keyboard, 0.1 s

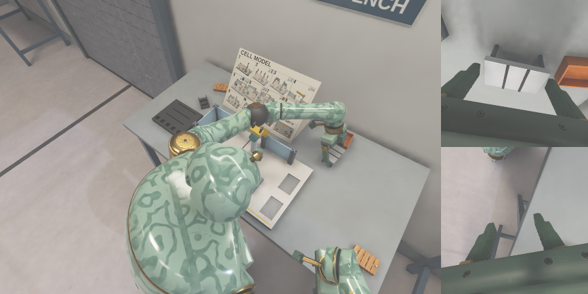R 237 840 91, -1 100 -1, 18 1 98, 60. L 427 878 568, 23 94 -25, 72 0 69, 105. Base. Camera 909, -6 82 57, 100 7 0

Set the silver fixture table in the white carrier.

L> f1 x25
